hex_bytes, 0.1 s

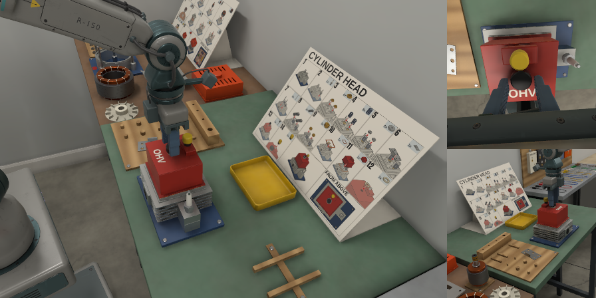R -90 481 559, 1 100 0, 44 0 -90, 36. Base. Camera 1454, 3 66 75, 100 -5 0

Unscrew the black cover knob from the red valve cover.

8067F68028047F5AA1ABD800800800
